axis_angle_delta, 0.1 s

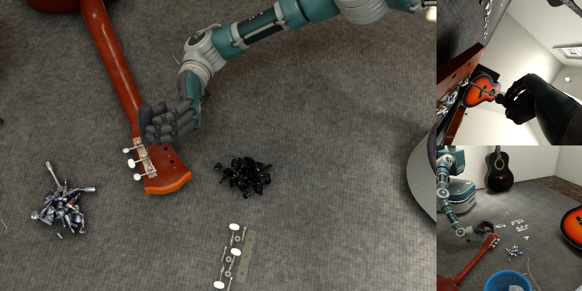R 588 -494 157, 100 -6 1, 5 98 21, 19, tips 4 28 123, 20 60 125, 5 62 126, -13 63 123, -27 63 109. Camera 823 -87 1004, -34 -33 -88, -80 60 8

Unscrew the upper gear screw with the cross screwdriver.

position: 0.0 0.0 0.4; rotation: -0.10 0.27 -0.96 3.6; gripper: 0.4; thumb: 0.8 2.2 -0.6; index: 0.0 -1.1 -0.4; middle: 0.0 -0.7 -0.2; ring: 0.0 -0.4 -0.1; little: 0.0 0.0 0.0
